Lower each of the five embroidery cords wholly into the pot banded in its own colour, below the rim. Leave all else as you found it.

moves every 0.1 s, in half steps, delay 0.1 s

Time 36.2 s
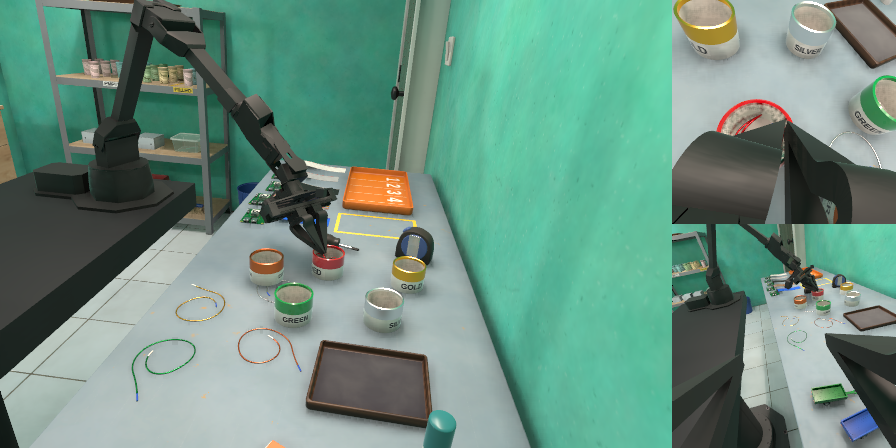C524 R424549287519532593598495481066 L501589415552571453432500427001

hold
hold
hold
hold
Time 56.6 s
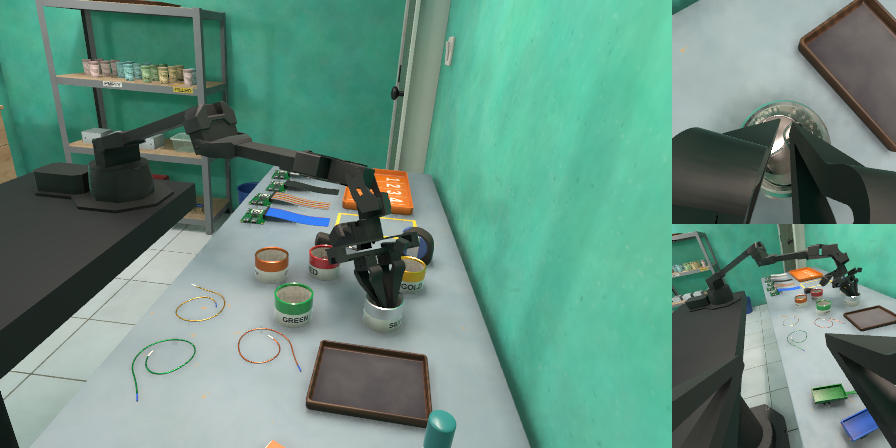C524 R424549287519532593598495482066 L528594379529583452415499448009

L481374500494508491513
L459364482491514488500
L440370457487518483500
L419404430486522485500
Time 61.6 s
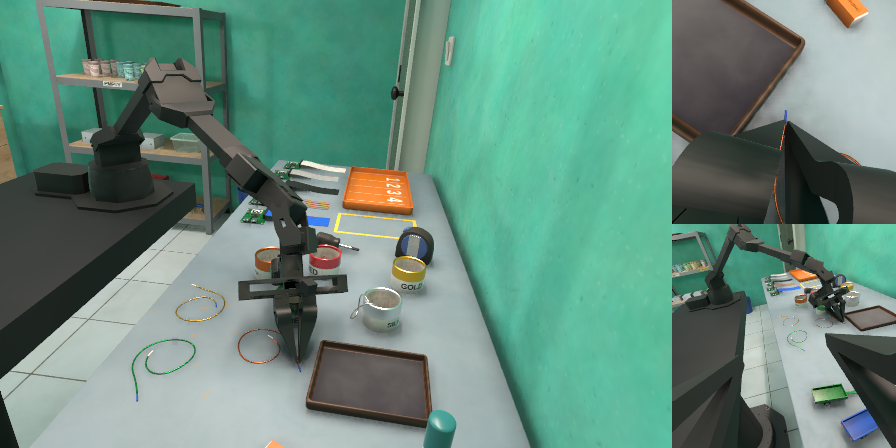C524 R424549287519532593598495482066 L495600355518579441404500472001

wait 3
L506454494496500495500
L507426492494500494500
L509390494492500493500
L509350496492500490500
L511304497488498488500
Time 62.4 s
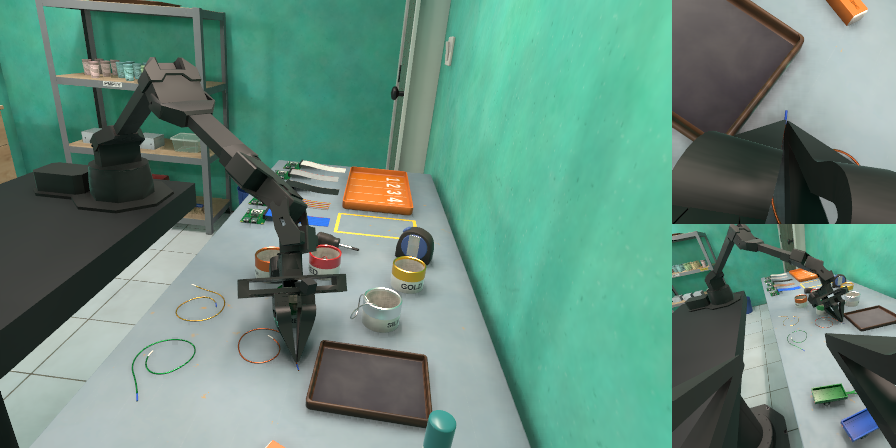C524 R424549287519532593598495482066 L494599356516580442404499471001

L512272500
L511258502487496487500
L510254503487496487500
L505256510486496489500
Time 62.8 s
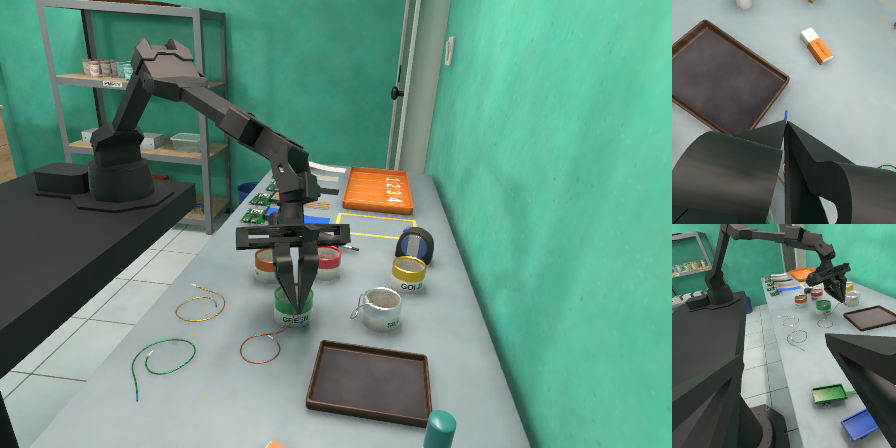C524 R424549287519532593598495482066 L494578357517579442405498470001

L502260515486496489500
L500264523487494487500
L499270525487494487500
L494284525487494490500
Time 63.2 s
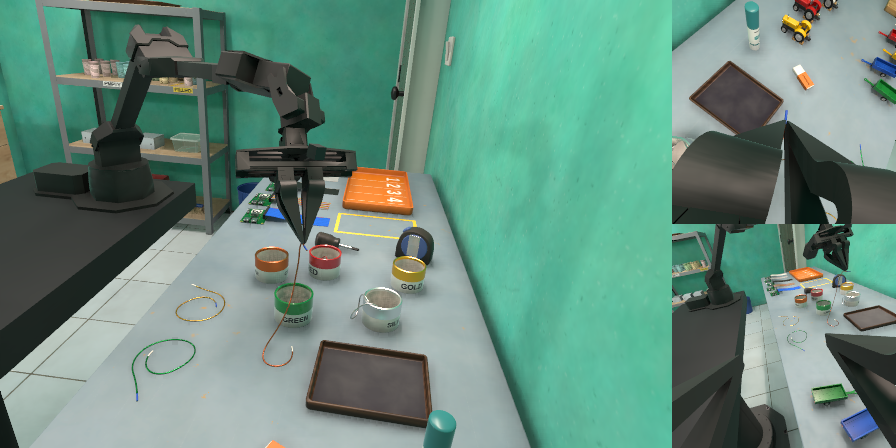C524 R424549287519532593598495482066 L494553358519578440405498468001

L492298528491494492500
L487302546489494491500
L481324566489492491500
L480372584491490492500
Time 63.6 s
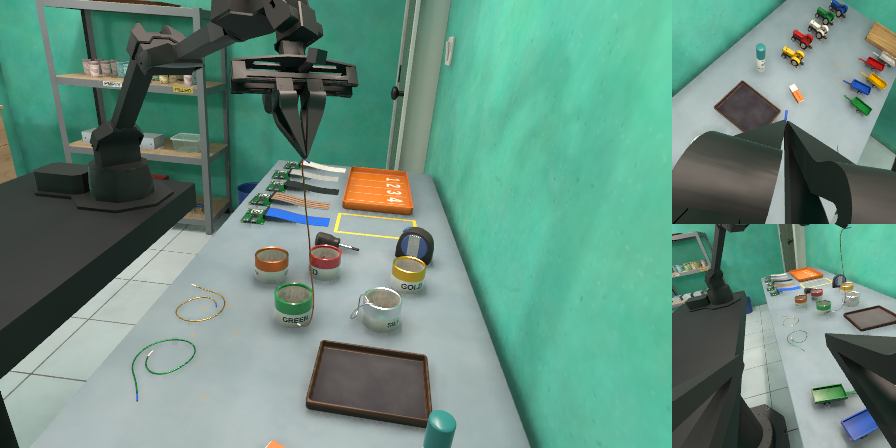C524 R424549287519532593598495482066 L493528362521576438406498465001

L472380600487488487500
L463398616485486486500
L460420628485486486500
L460436640487484487500
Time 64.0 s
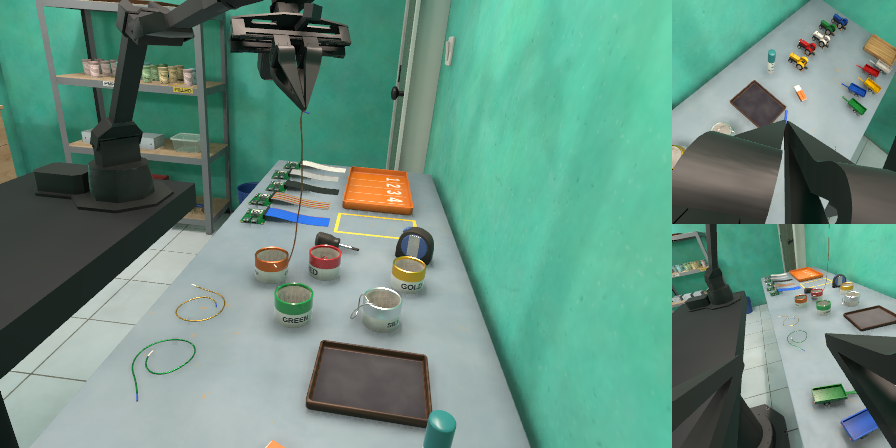C524 R424549287519532593598495482066 L491520376525574438408498460001

L463442643487484487500
L468448635488486488500
L471456622488488488500
L476464602492490490500
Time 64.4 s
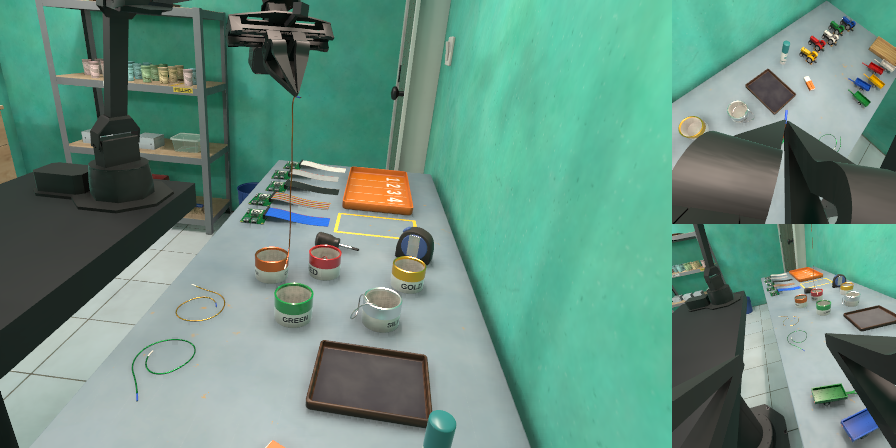C524 R424549287519532593598495482066 L487517395532571438412499453001

L478464583492492490500
L481464563492494490500
L482464545
L485464528494496491500
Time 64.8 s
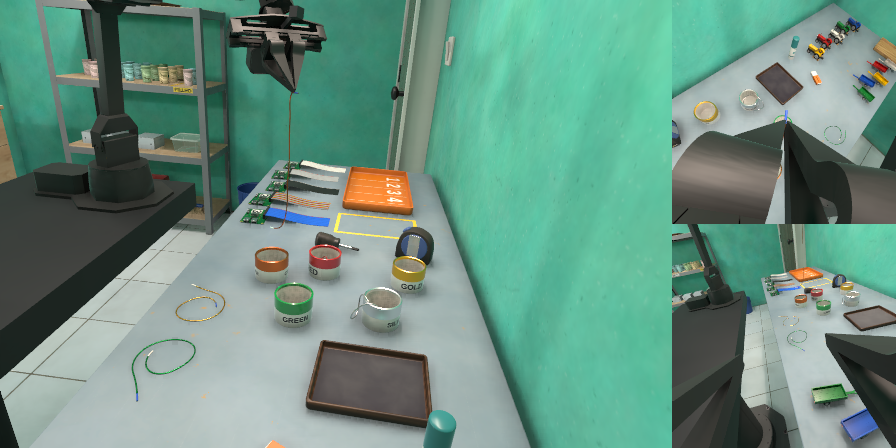C524 R424549287519532593598495482066 L486518407535570438413499450001

hold
hold
hold
hold
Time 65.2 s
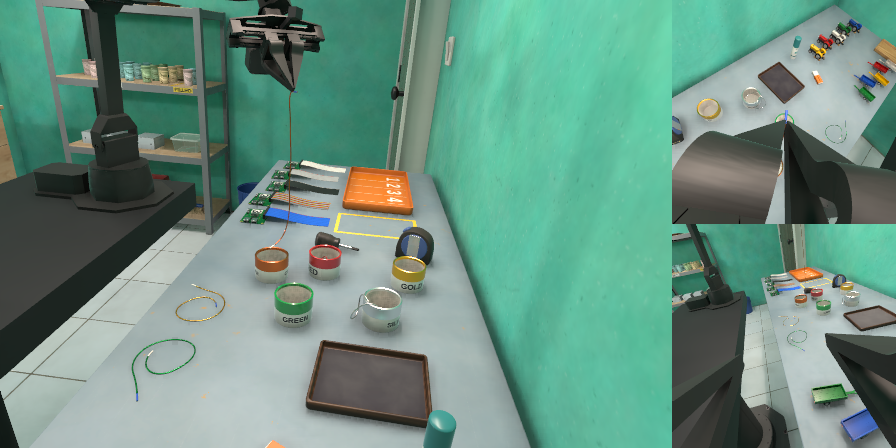C524 R424549287519532593598495482066 L485518409536570438414499449001

hold
hold
hold
hold
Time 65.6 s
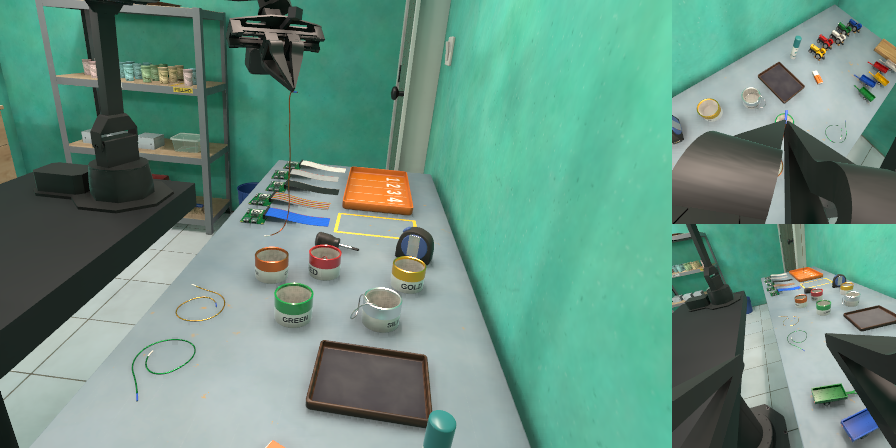C524 R424549287519532593598495482066 L485518409536570438414499449001

hold
hold
hold
hold
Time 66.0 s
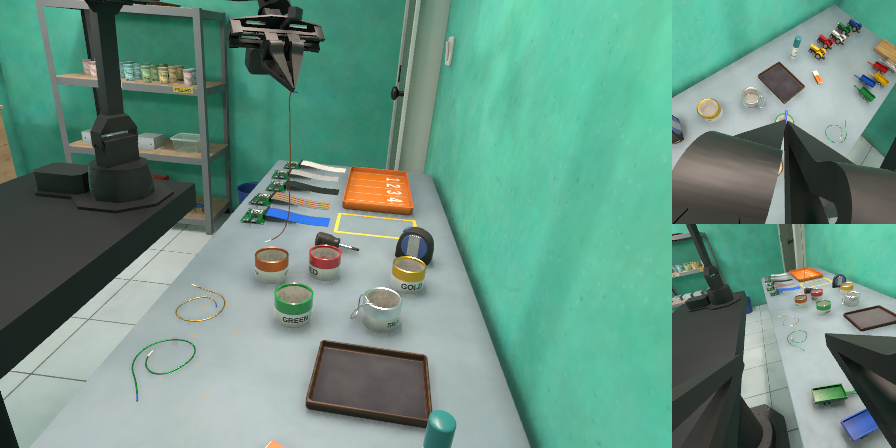C524 R424549287519532593598495482066 L485518409536570438414499449001

hold
hold
hold
hold
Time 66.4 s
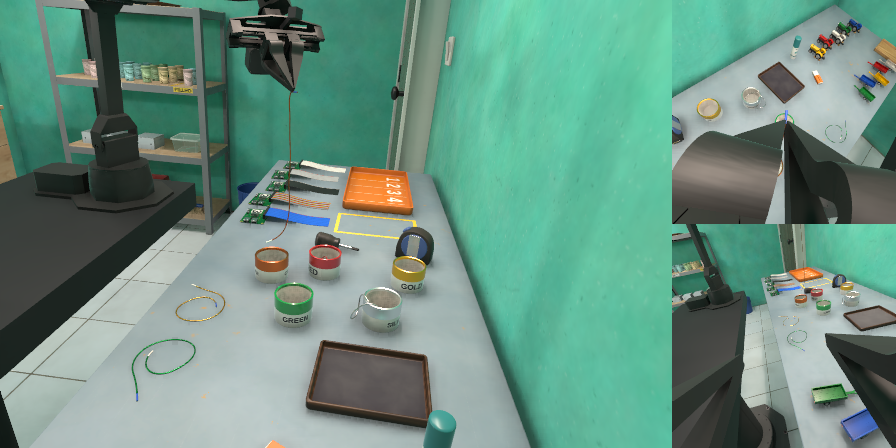C524 R424549287519532593598495482066 L485518409536570438414499449001

hold
hold
hold
hold
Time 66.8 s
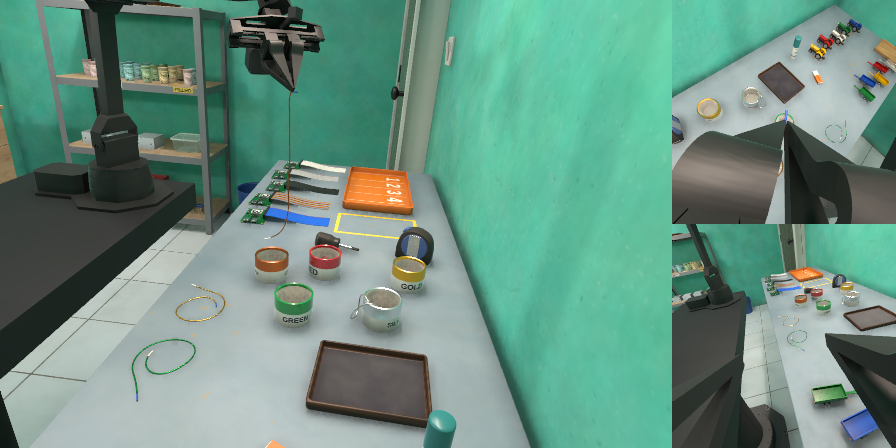C524 R424549287519532593598495482066 L485518409536570438414499449001

hold
hold
L492476505497498493500
L491492506499498495500
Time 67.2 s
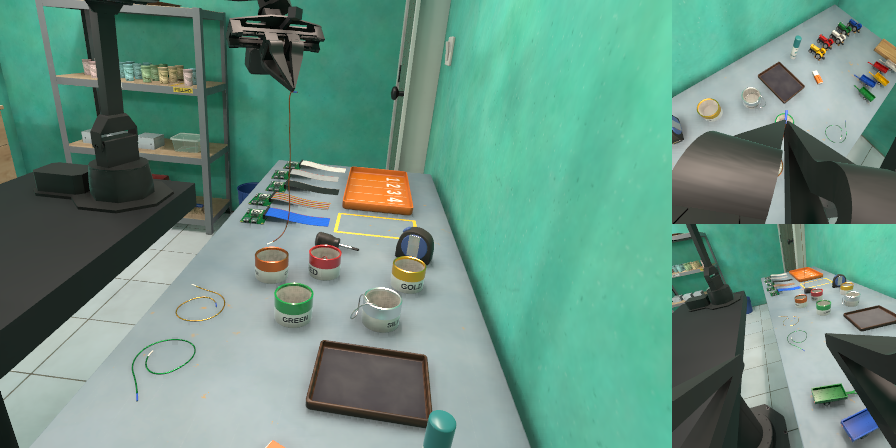C524 R424549287519532593598495482066 L485518409536570438414499449001

L487514506500500496500
L478532505502500497500
L470544503503500495500
L464550497503500495500
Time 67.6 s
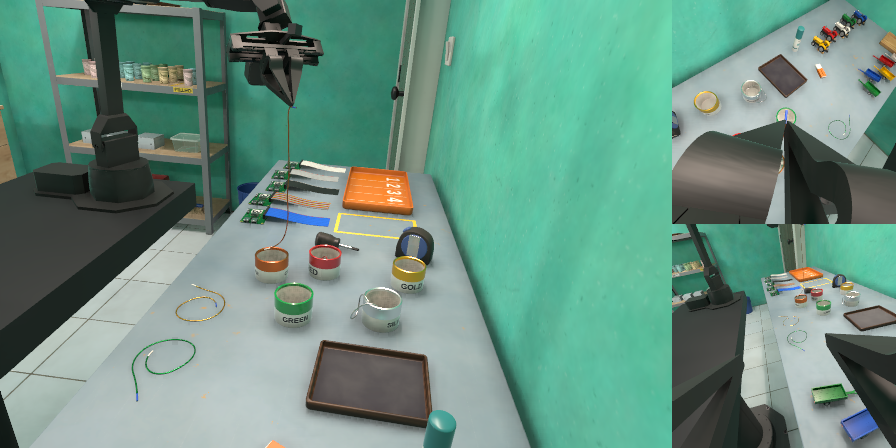C524 R424549287519532593598495482066 L485525410535572439414498449001

L470558491504500498500
L482564487504500500500
L492564481506500501500
L503570476507500504500
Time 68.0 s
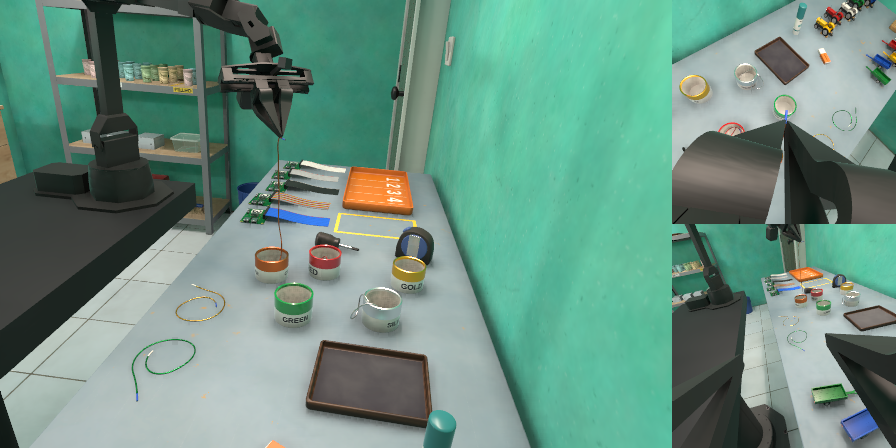C524 R424549287519532593598495482066 L481537409534574442414498449001

L507576476507500504500
L508574479507500504500
L505568484506500501500
L502564489506500501500
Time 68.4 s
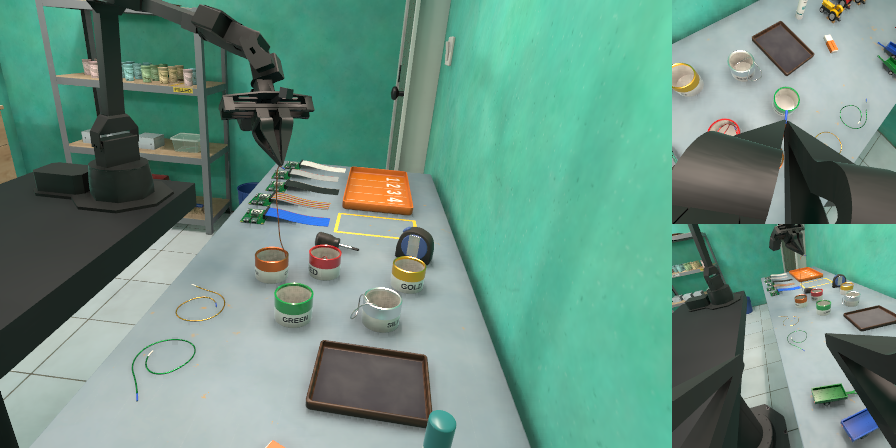C524 R424549287519532593598495482066 L482548406532577445414498448001

L498564496506500501500
L495566504506500501500
L494566510506500501500
L492564514505500503500
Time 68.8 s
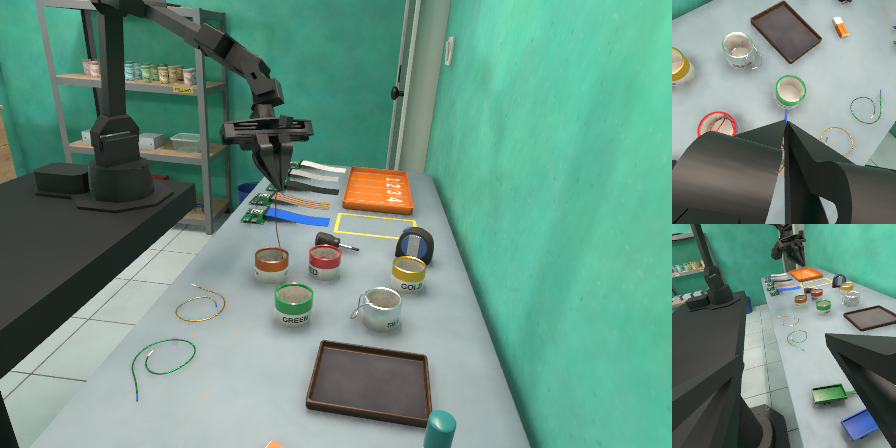C524 R424549287519532593598495482066 L482558406531579448414499448001

L492562514505500503500
L491562515505498503500
L492562516506498501500
L492562516506498501500
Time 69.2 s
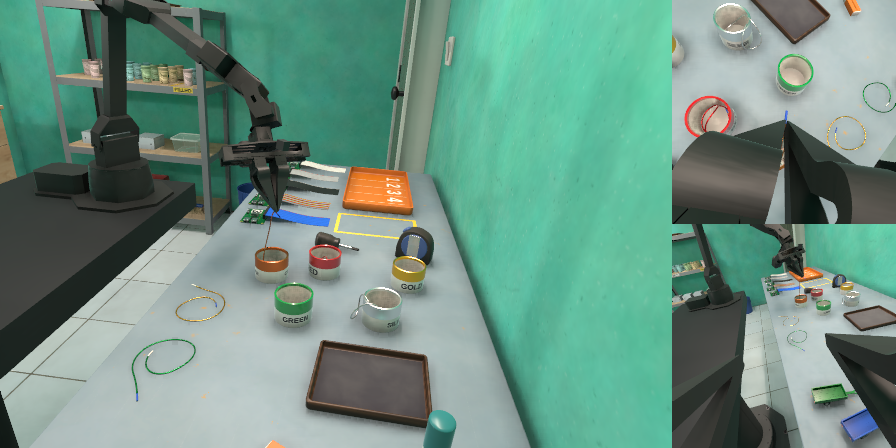C524 R424549287519532593598495482066 L480568408529582450414499449001

L493554515
L494544513503498502500
L498528511
hold
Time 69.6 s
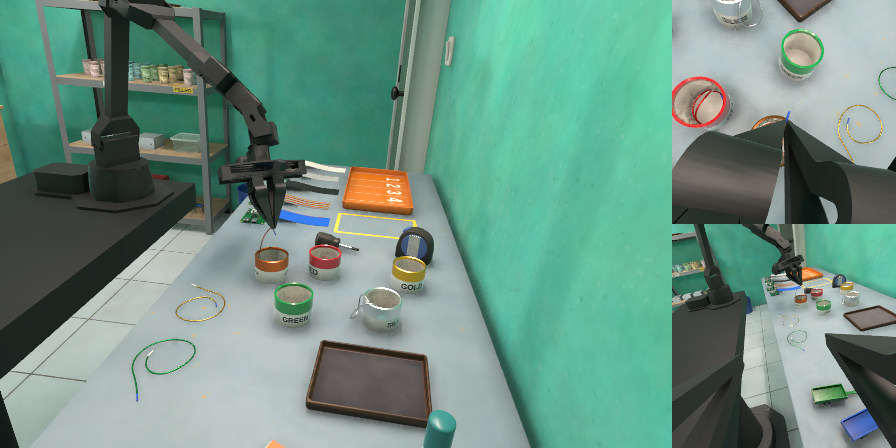C524 R424549287519532593598495482066 L479577410528583453414500449001

hold
hold
L504506505
L508514507500498500500
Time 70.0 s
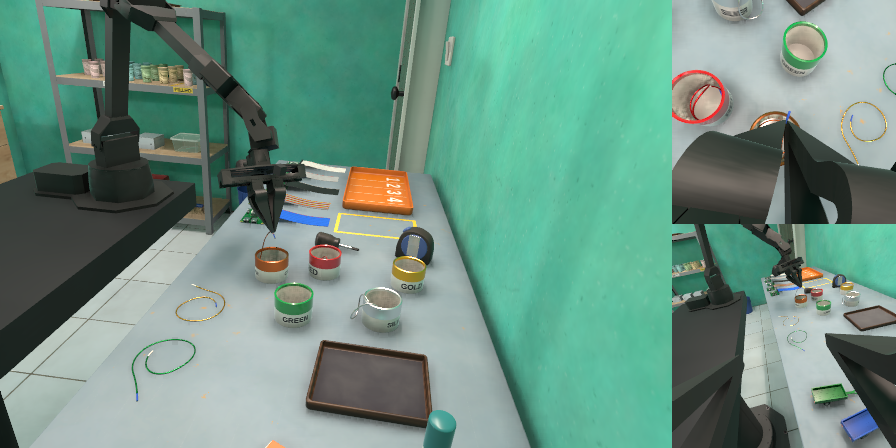C524 R424549287519532593598495482066 L479578410528584453414500448001

L510526511502498501500
L512536512504498500500
L511542513
L507544511504500500500
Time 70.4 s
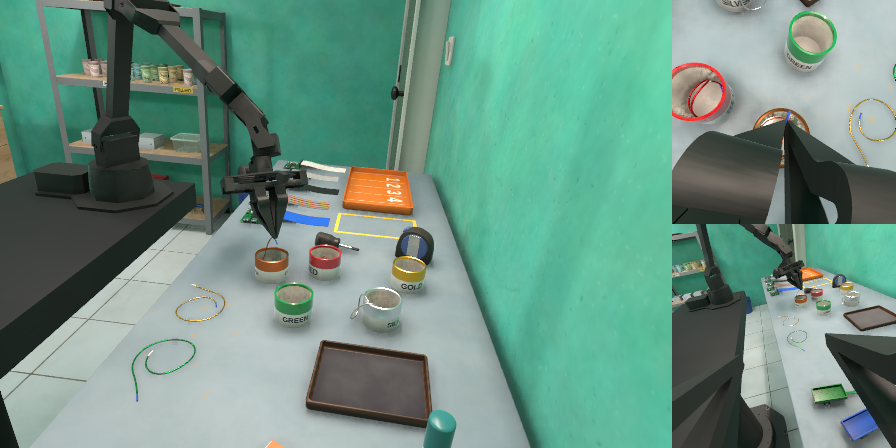C524 R424549287519532593598495482066 L480582411528585454415500448001

L502544508
L497542505
L493536503
L495528501500498500500
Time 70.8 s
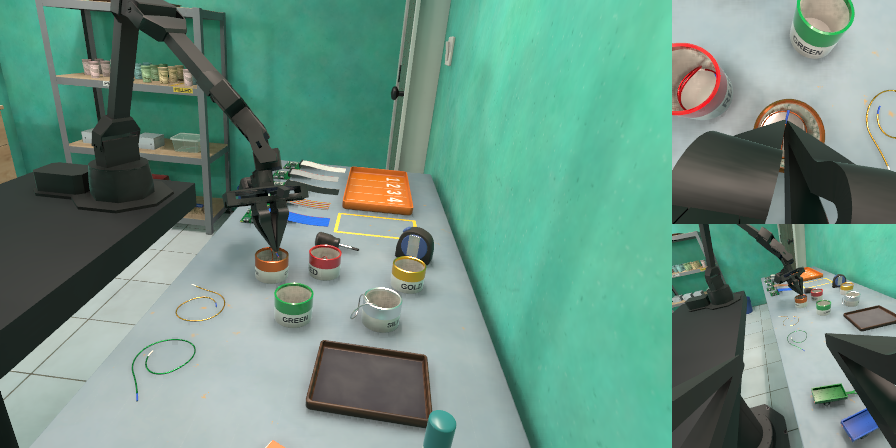C524 R424549287519532593598495482066 L480589412527585456414501449001

L496518500
hold
hold
hold
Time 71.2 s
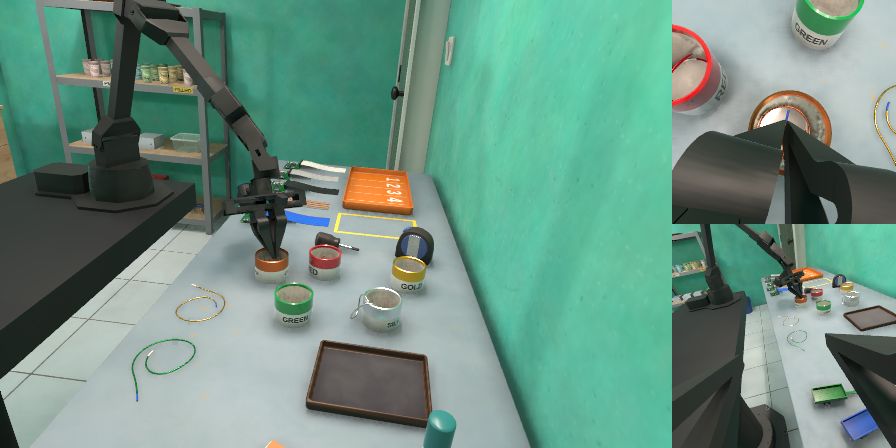C524 R424549287519532593598495482066 L479592413527586456415500448001

L499498497500500500509
hold
hold
hold
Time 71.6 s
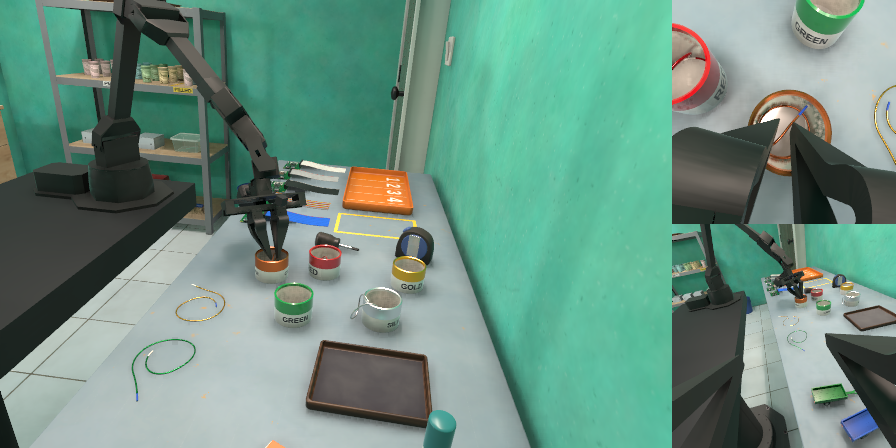C524 R424549287519532593598495482066 L479593413527586456415500448010

L501474494498500496500
L506448487494498491500
L514414476487494487500
L528384461481490481506
L558400439477486479500
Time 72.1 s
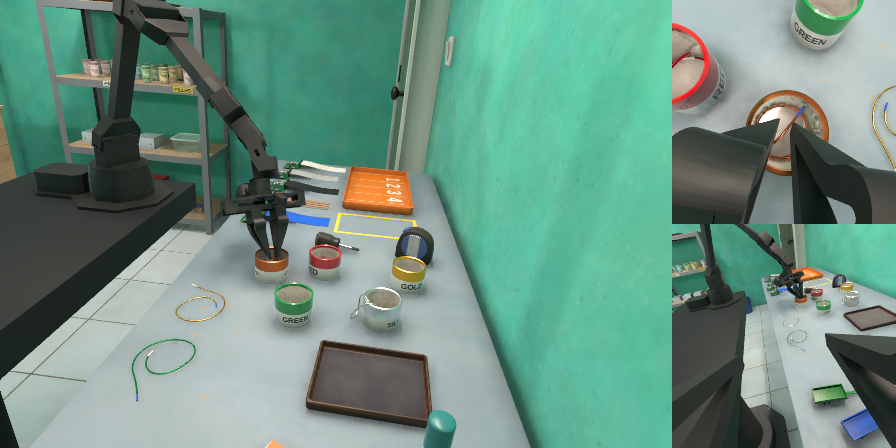C524 R424549287519532593598495482066 L479591412527585456415500447010

L586436419476484481500
L609472405476482481500
L615508399479482485500
L615512399479482485500
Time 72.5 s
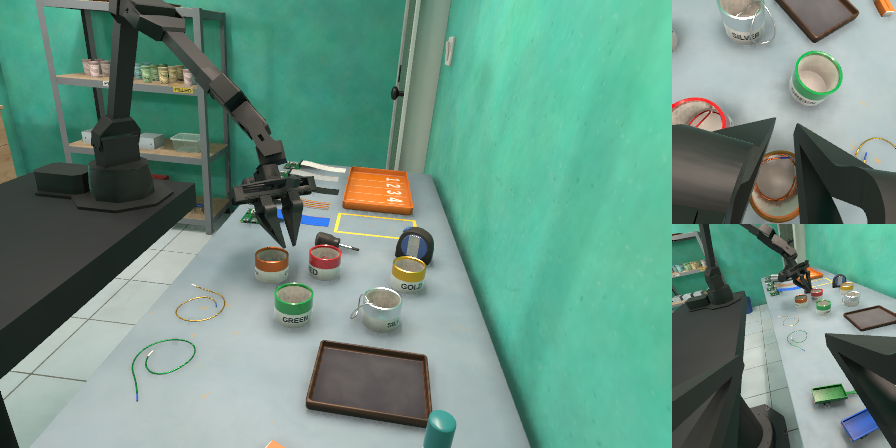C524 R424549287519532593598495482066 L489582403538578450420500440016

L610502398479482485500
L603492403480484486500
L594486410486486489500
L575484426490492489500
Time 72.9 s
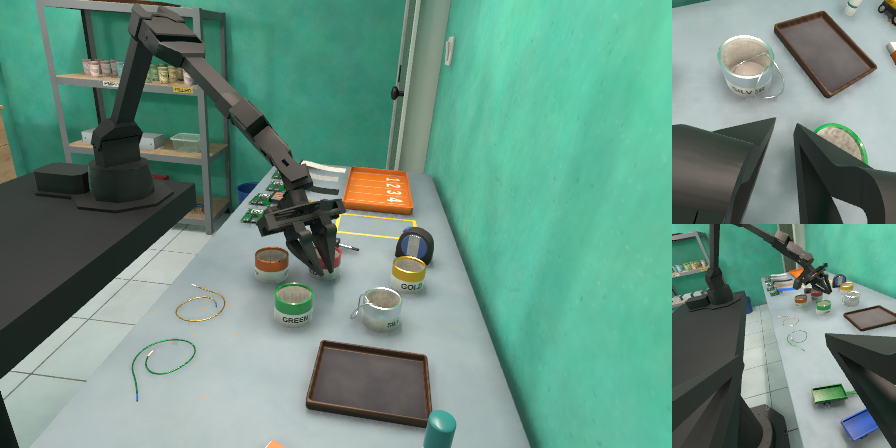C524 R424549287519532593598495482066 L505585388547570447426498433016

L556484442495496492500
L534484462
hold
hold
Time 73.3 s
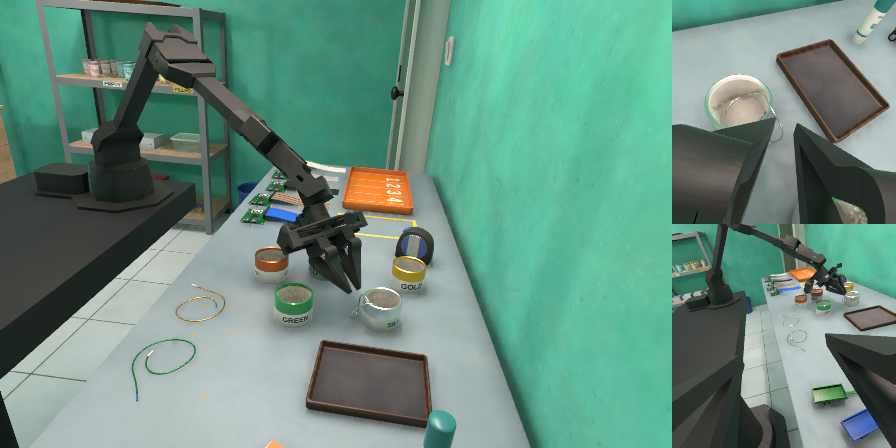C524 R424549287519532593598495482066 L514586380551567447429498430016

L508480491498500496500
hold
hold
L505488491
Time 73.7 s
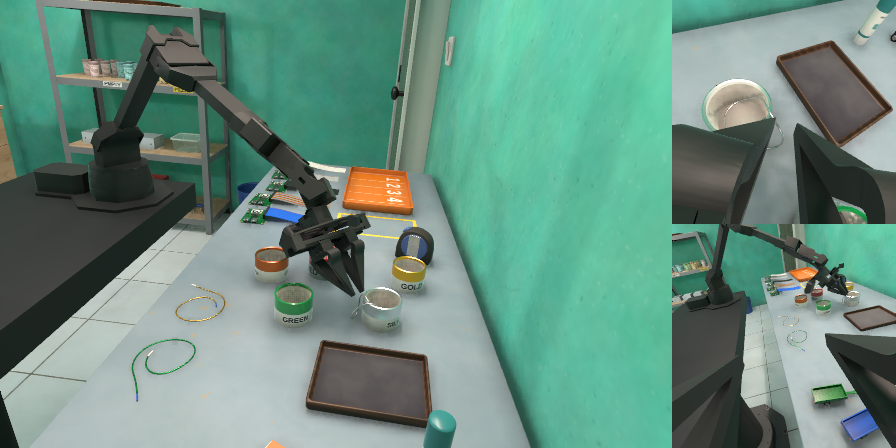C524 R424549287519532593598495482066 L515586379551568447429498430016

L506496490498500499500
L507504488500500500500
L507506488500500500497
L507506488
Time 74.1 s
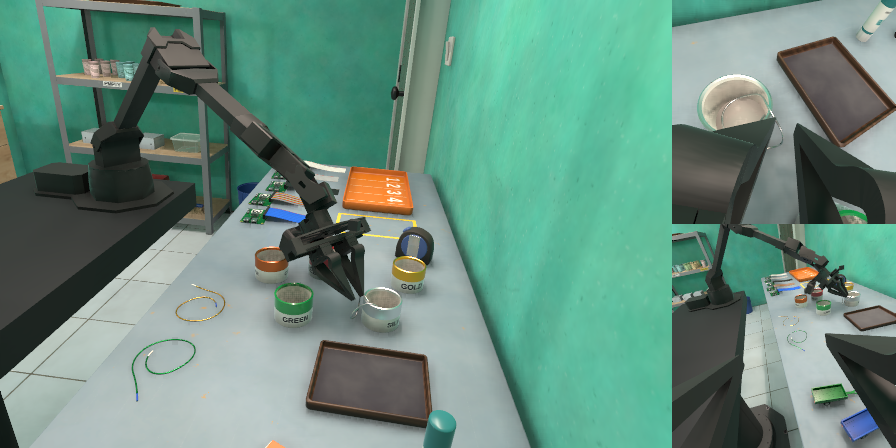C524 R424549287519532593598495482066 L515588378550568447429498429016

L507504488500502500500
L506500490500502500497
L506496490
L505492491499500497497
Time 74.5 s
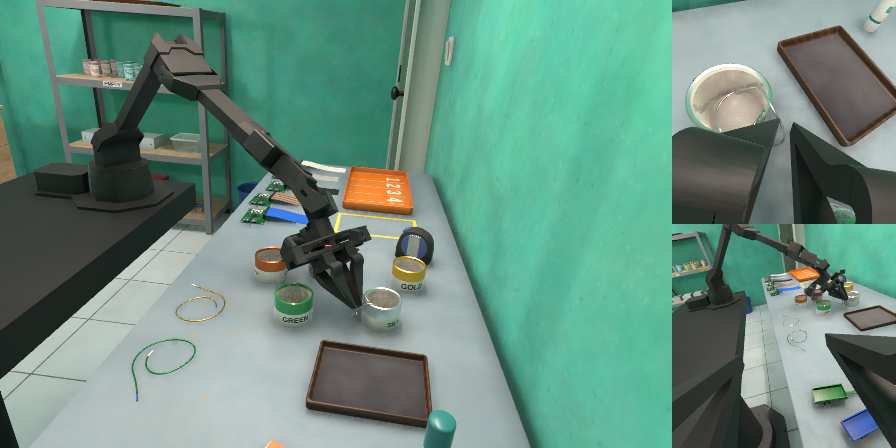C524 R424549287519532593598495482066 L515592378549570448429498430010

hold
L505482491498500496497
hold
L507480492498500496506
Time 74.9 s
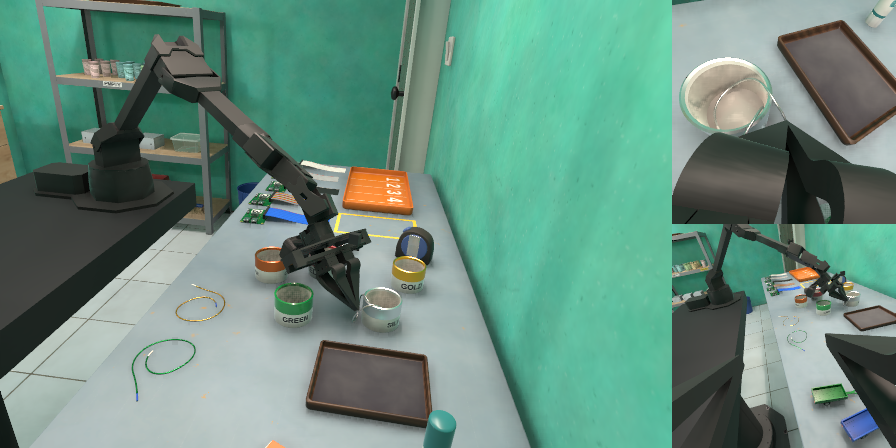C524 R424549287519532593598495482066 L515593378548571448429498430000

hold
hold
hold
hold
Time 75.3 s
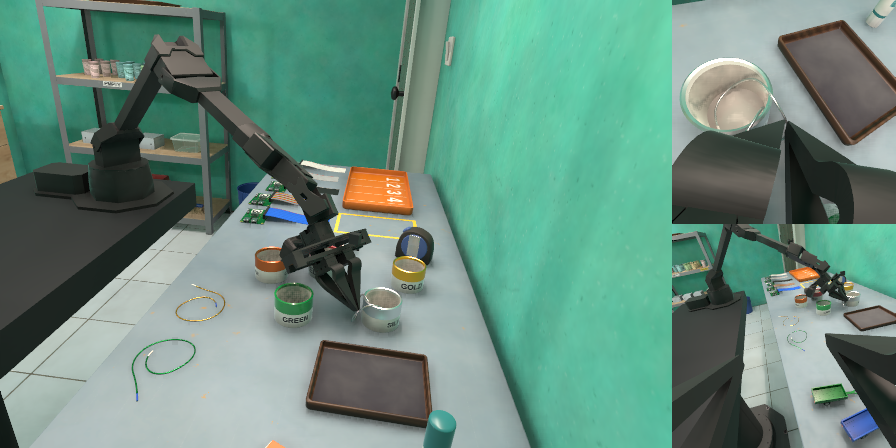C524 R424549287519532593598495482066 L515593378549571449429498430002

hold
L505478491498500496516
L503478490
L504482486
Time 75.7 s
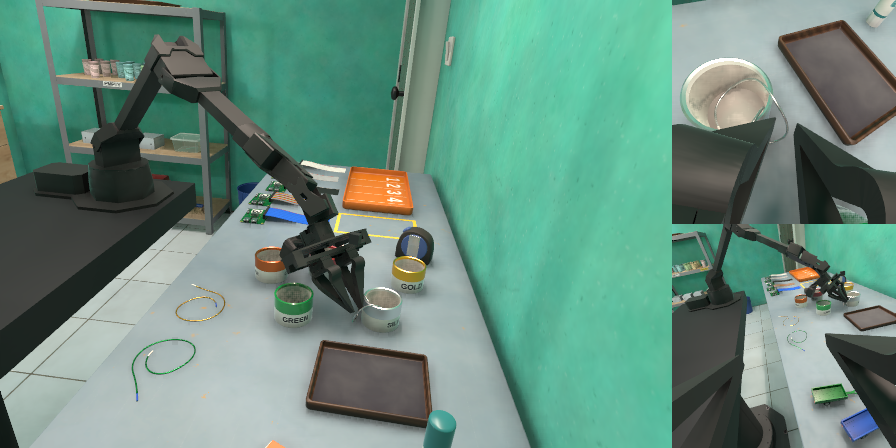C524 R424549287519532593598495482066 L515593378549571449429498430018

L505486484
hold
hold
hold
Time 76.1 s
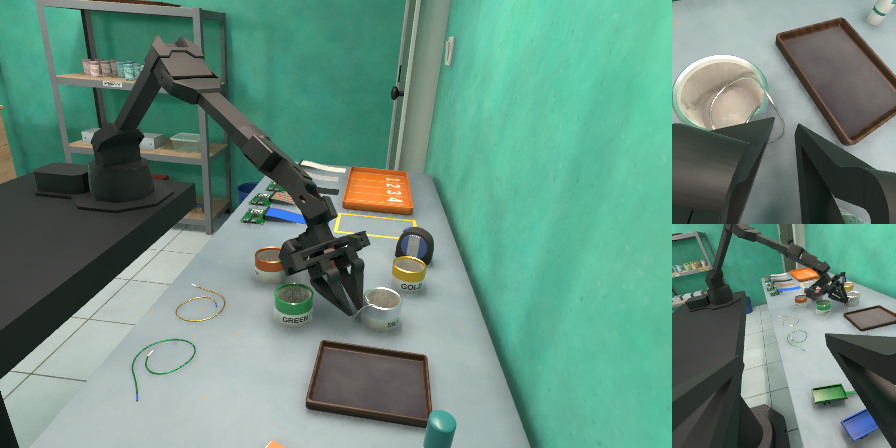C524 R424549287519532593598495482066 L514594377548571449429498430018

hold
L510480487
L511478486496500495497
L514480485
L514480488
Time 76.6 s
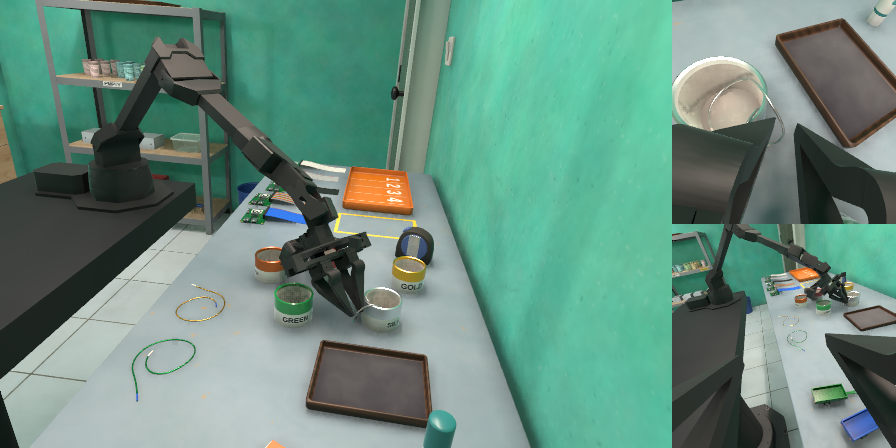C524 R424549287519532593598495482066 L515594376549571449429498430015

L513480489498500496497
L510480492
L509480494498500496497
hold
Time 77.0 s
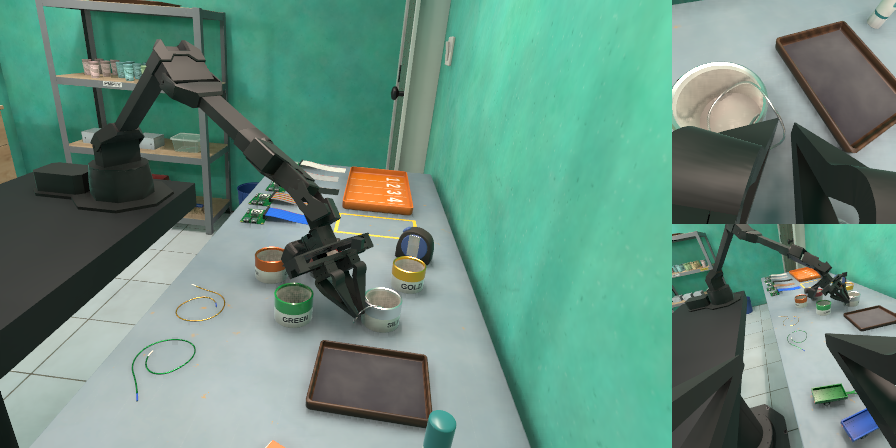C524 R424549287519532593598495482066 L516594376549571449429498430008

hold
L507480492498500496497
hold
hold
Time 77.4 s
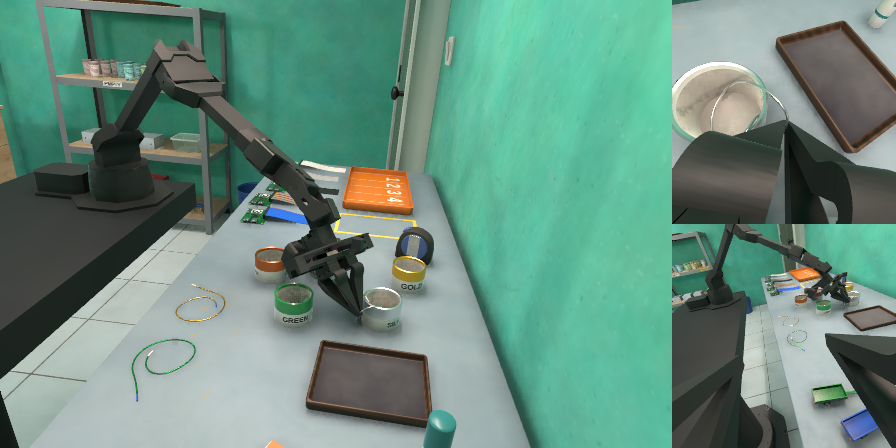C524 R424549287519532593598495482066 L516594376549571449429498430002

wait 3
L510448492496502495500
L512418491495502492500
L515386495494502491500
L520356502493502489500
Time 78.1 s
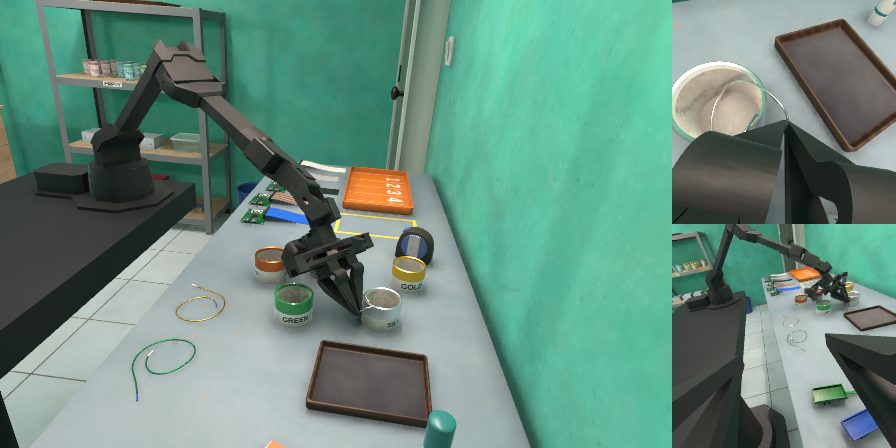C524 R424549287519532593598495482066 L515593376547572449428498430002

L526332507491504488500
L533328508491504488500
L538350511494504491500
L540376515497504493500
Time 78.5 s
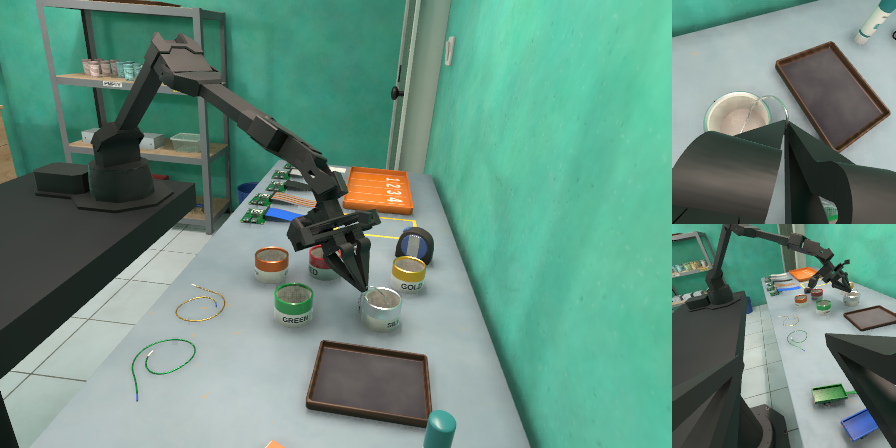C524 R424549287519532593598495482066 L517582377546572448427497432002

L544392517499504495500
L545408518500504496500
L542424516
L534446513498502499500
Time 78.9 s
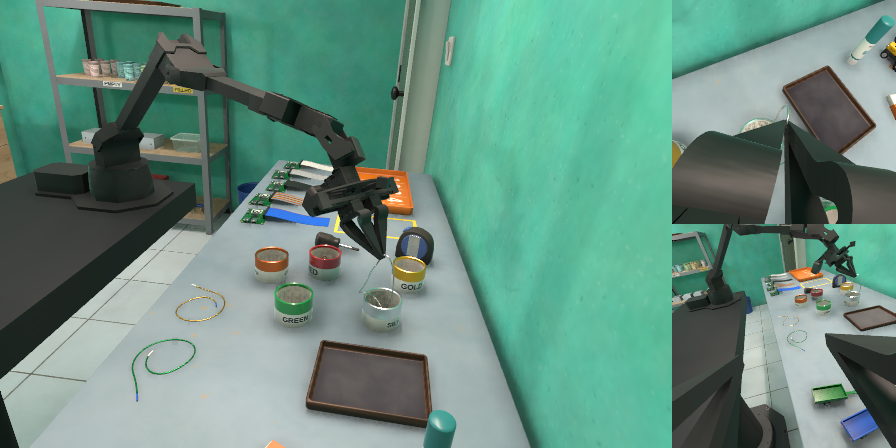C524 R424549287519532593598495482066 L523570380545572447425498434002

L524458510
L516466505
L511472502498500496500
hold
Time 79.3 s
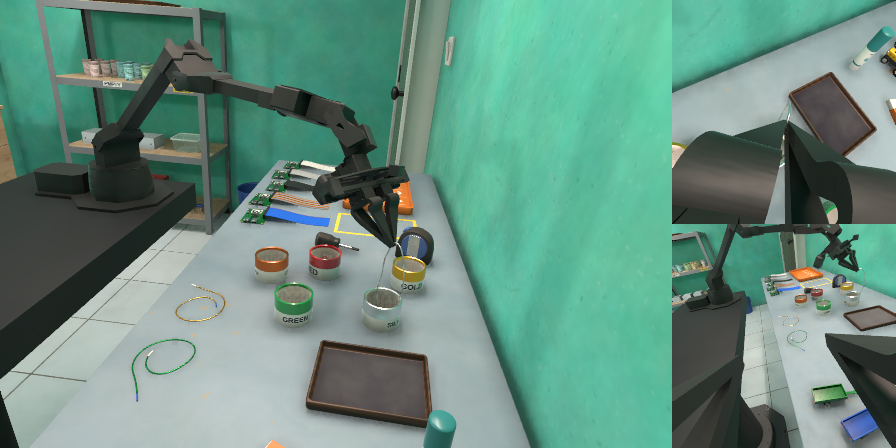C524 R424549287519532593598495482066 L525567381544573447425498434002

hold
hold
hold
hold
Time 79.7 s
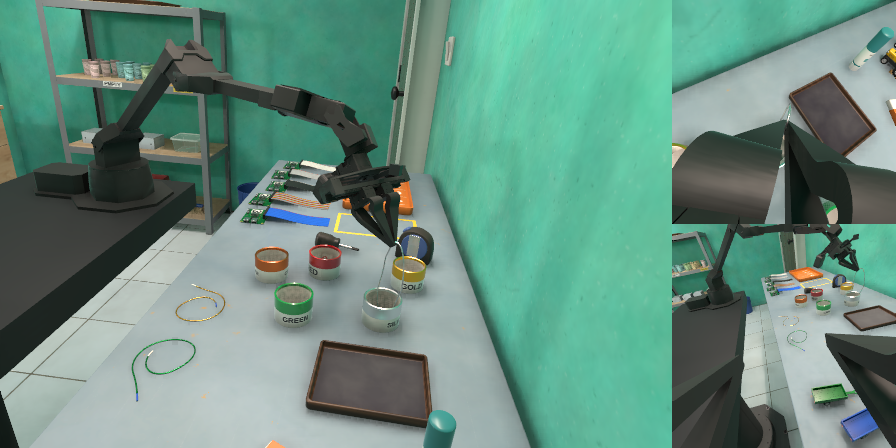C524 R424549287519532593598495482066 L526566381544573447425498434002

hold
hold
hold
hold
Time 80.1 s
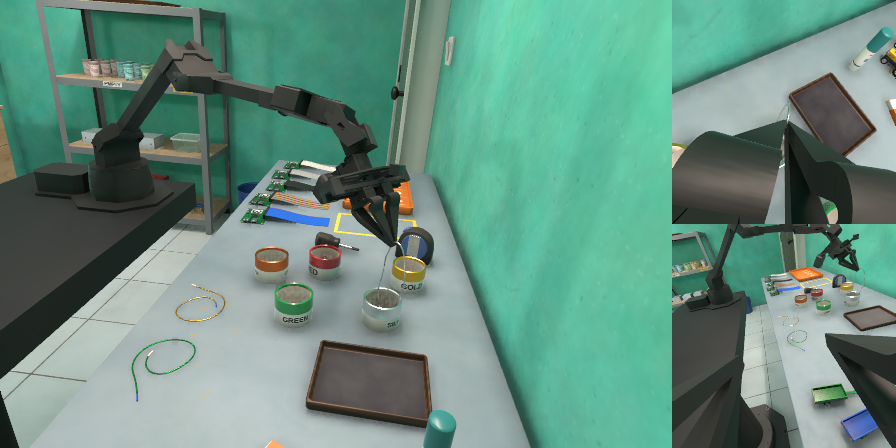C524 R424549287519532593598495482066 L526566381544573447425498434002

L502486504501500498500
L499496509502500501500
L494508513507500504500
L490522517509500508500
